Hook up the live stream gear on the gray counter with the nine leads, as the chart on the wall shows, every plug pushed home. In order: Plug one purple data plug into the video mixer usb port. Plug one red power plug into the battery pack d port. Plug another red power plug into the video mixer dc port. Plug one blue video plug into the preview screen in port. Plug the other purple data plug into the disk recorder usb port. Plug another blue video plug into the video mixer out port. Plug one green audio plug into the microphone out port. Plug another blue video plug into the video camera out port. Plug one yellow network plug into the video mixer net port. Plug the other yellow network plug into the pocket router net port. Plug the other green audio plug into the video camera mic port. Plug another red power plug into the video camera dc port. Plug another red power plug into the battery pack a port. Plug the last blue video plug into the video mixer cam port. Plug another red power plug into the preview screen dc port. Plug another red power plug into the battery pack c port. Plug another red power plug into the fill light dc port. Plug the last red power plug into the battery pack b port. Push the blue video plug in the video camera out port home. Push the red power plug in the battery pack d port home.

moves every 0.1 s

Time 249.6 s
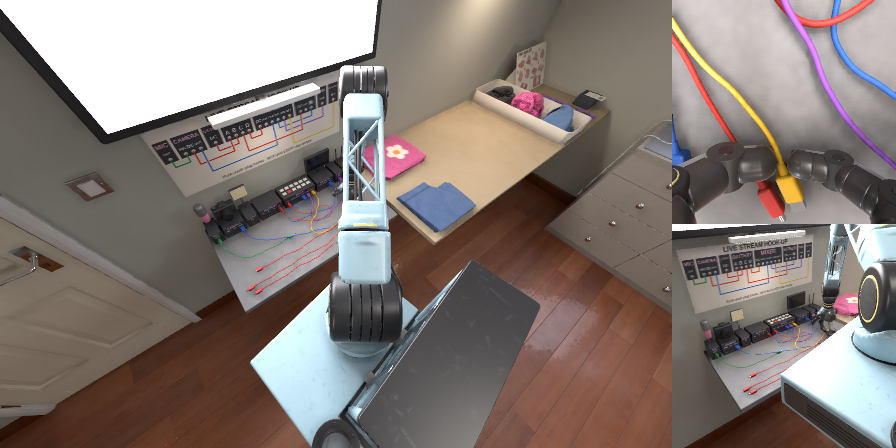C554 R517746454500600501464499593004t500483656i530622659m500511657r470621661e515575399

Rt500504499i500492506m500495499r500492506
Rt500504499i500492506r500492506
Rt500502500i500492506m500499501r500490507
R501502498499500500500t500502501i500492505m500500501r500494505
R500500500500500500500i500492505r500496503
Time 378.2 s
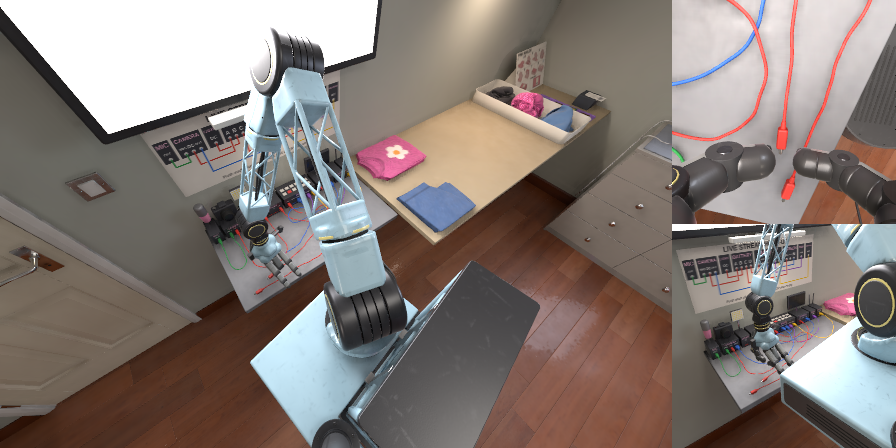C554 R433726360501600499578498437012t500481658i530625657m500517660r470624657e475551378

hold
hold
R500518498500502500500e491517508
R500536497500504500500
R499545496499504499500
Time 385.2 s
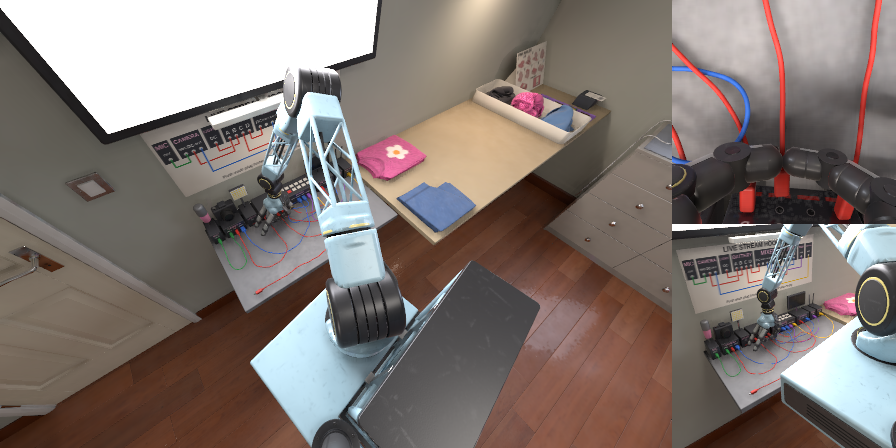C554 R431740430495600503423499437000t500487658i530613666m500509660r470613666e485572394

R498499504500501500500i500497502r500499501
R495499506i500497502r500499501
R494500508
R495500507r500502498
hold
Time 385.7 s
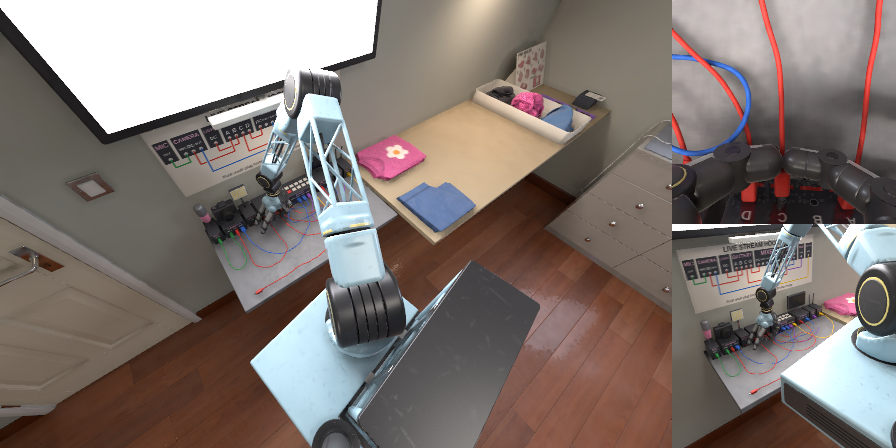C554 R429740432496600503422499437000t500487658i530609669m500509660r470611668e485574395

Rr500502498
Rr500498501
Ri500501499
R498500501i500502498r500499501
R496500503i500504497r500501499
R494500504r500502498
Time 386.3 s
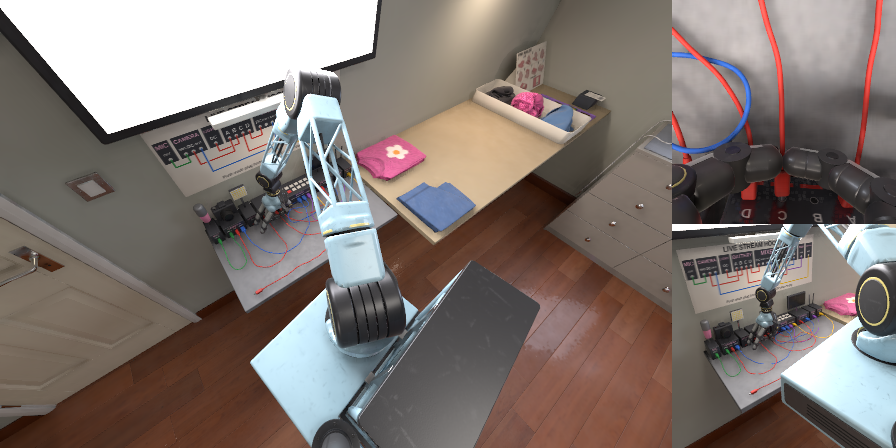C554 R428739433496600503422499437000t500487658i530611667m500509660r470612667e484574395

R493500505500500501500i500503498r500502498
R492500505i500502499
R493500505
R493500506
R493500507t500504498i500498501m500494497r500499501
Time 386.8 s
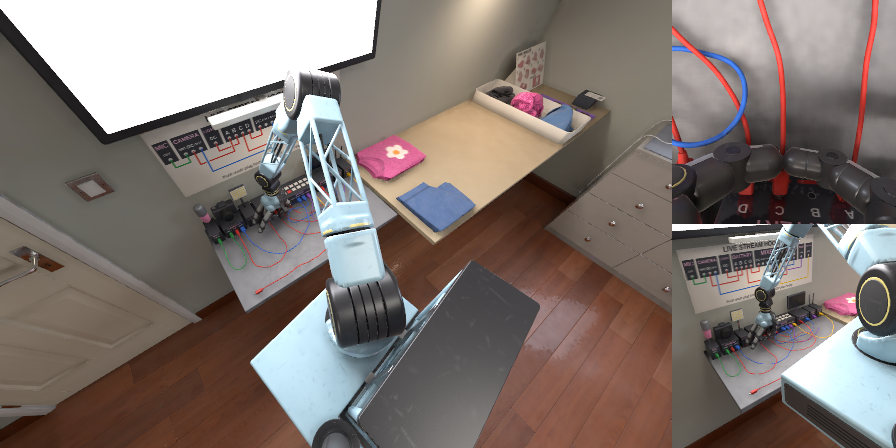C554 R427739433495600503422498438000t500487658i530614665m500509660r470613665e484575396

R494501507i500497502m500493496r500498502
R494501507
R494502507t500505497i500497502m500491495r500496503
Rt500506497i500496502r500496503
Ri500496503m500490495r500495503
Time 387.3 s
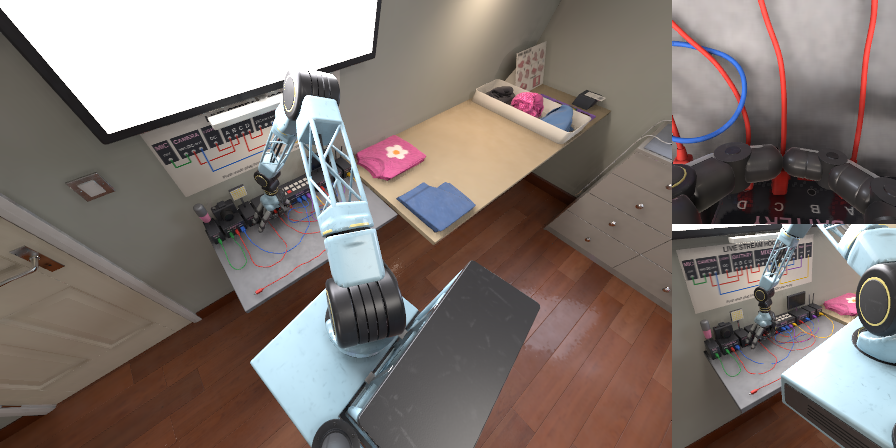C554 R426739434495600503421498438000t500487657i530610668m500509660r470611668e483575396

Rt500507496i500496503m500489494
hold
Rt500508496i500496502m500488493r500496502
R496500505m500487493r500495503
R498499502t500508495i500497502m500486492r500494503
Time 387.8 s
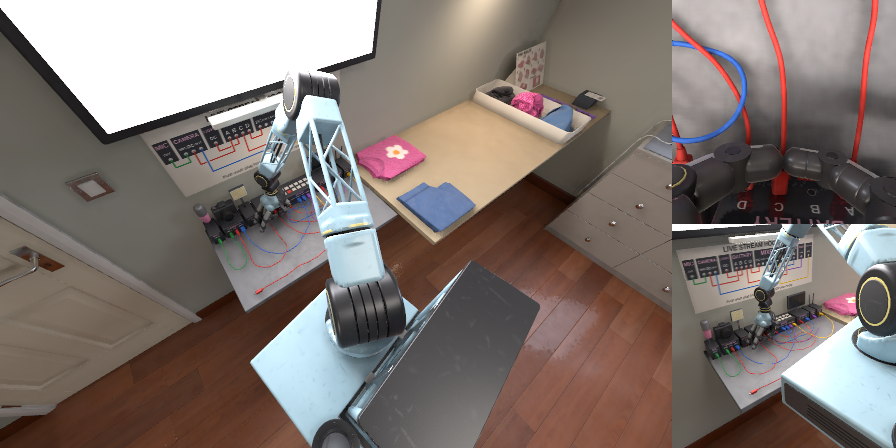C554 R426739434495600503422498438000t500487658i530604672m500509660r470606671e484575396

R500499499t500509495i500496502r500495503
R501499498t500510494i500495502m500485490r500495503
R502499497
Rt500511494i500496502m500483490r500496502
hold
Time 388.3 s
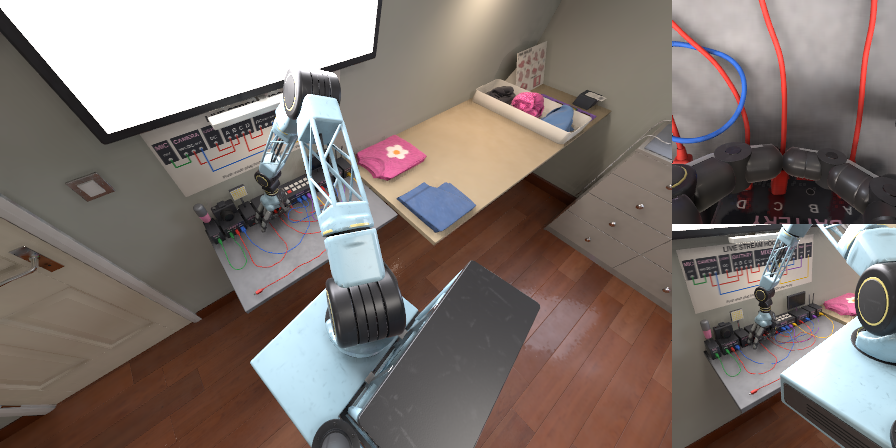C555 R427739433495600503422498438000t500487658i530599674m500508660r470599674e484574395

Ri500497502r500496501
hold
R500500500
hold
hold
hold
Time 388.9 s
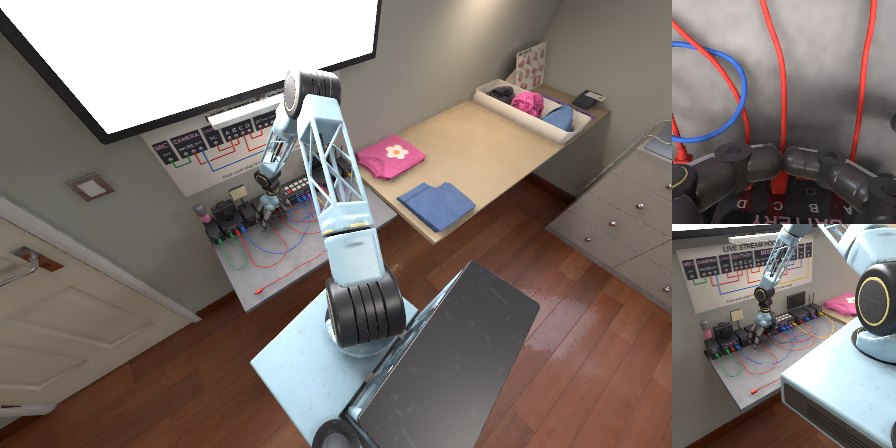C554 R427739433495600503422498438000t500487659i530596676m500508661r470595676e485574395

Rt500512493i500499500m500483489r500500501
R501500498t500509494i500504498m500487491r500505498
R502500497t500501497i500517491m500497496r500515492
Rt500495499i500522487m500507499r500522487
Rt500494500i500519487m500509500r500521487
Rt500493500i500513490m500510501r500517487
Rt500496500i500510492m500505501r500509492
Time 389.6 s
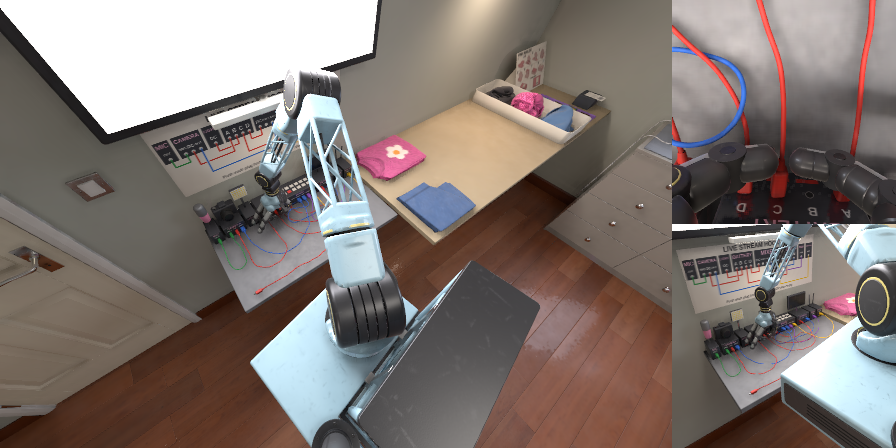C554 R427739433495600503422498437010t500482658i530618662m500516660r470620662e484574395

hold
hold
hold
R501499499
R502495498
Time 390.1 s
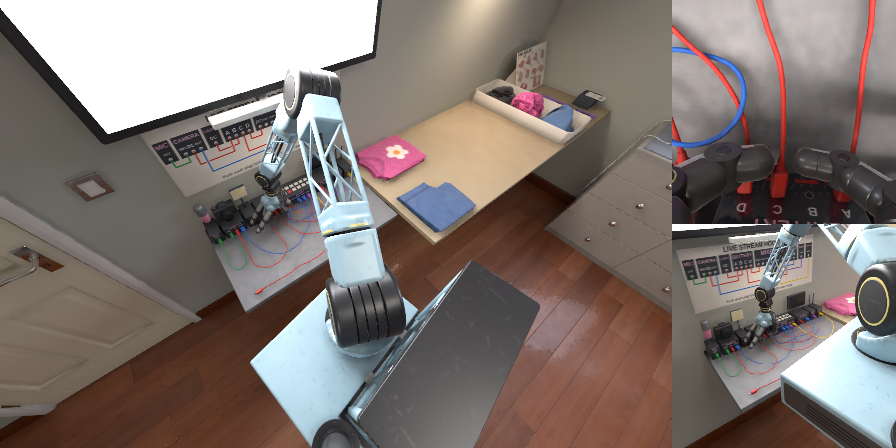C554 R427739432495600503422498437013t500481657i530625657m500517660r470624657e485574395

R503489497
R503484496
R504482494
R503487495
hold
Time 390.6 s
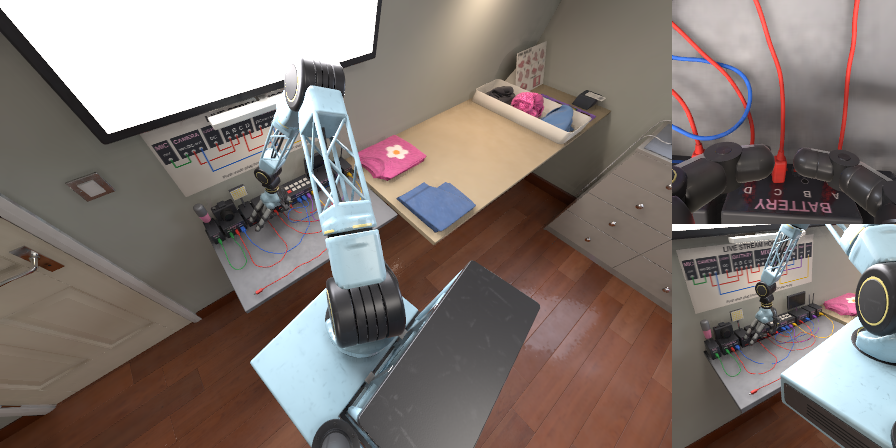C554 R429732431495600504422498437013t500480657i530625657m500517660r470624657e487567393

hold
hold
hold
R499495484
R498491468500497500500
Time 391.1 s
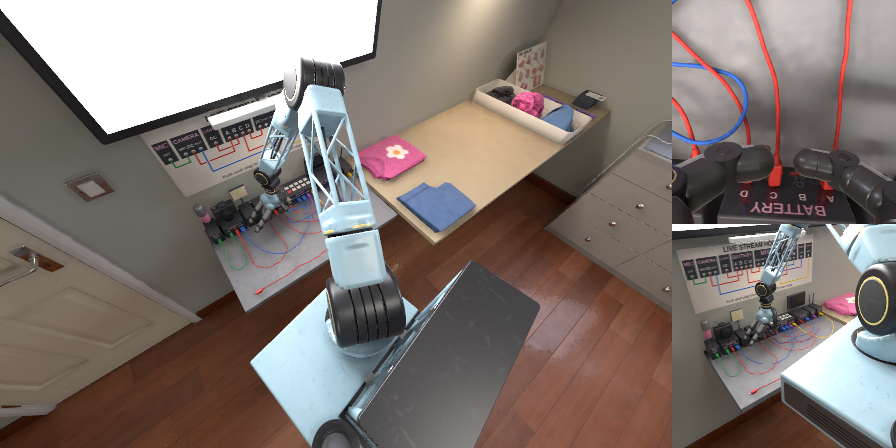C555 R429731426495600503422498437013t500480657i530625657m500517660r470624657e486566391

R496488454500489500500
R497488449499481499500
R497489445498474499500
R497490444499470499500
R497491444499467499500
